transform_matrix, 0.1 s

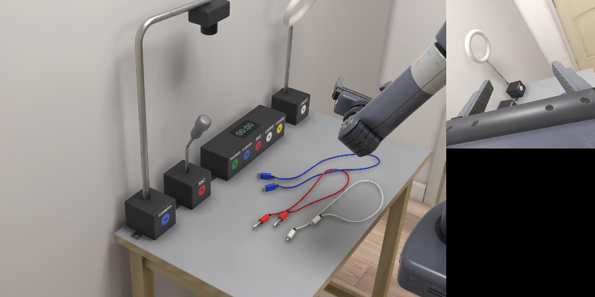R 383 -51 300, 40 -91 -7, -88 -37 -29, 101. Base. Camera -120 1221 996, 48 -69 -54, -81 -58 2
matrix: -0.235 -0.885 0.402 0.383 -0.179 -0.367 -0.913 -0.051 0.955 -0.287 -0.073 0.300; gripper: 0.101
base: 0.000 0.000 0.000

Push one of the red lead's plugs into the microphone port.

matrix: -0.172 -0.920 0.352 0.386 -0.223 -0.311 -0.924 -0.043 0.959 -0.238 -0.151 0.294; gripper: 0.066
